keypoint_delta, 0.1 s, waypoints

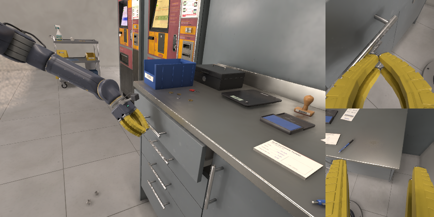R 327 47 -70, 54 66 53, 58 16 -80, 110. L -58 413 703, 69 67 -26, -35 0 -94, 0. Camera 425, 2 39 92, 100 -5 0

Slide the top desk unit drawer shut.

R500500500 L525499513498500497501500505
